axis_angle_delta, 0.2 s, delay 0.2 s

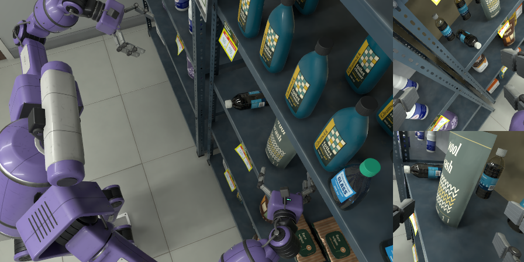R 743 -238 1030, 51 80 -31, 85 -53 1, 128. L 468 334 1200, 76 -33 -56, -57 -76 -31, 128. Camera 351 -514 2027, 15 46 -88, 94 -35 -2

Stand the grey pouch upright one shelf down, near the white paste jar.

right position: 0.8 0.2 -0.4; rotation: 0.35 0.09 -0.93 0.9
left position: -0.1 0.0 0.0; rotation: -0.62 -0.48 -0.62 0.1
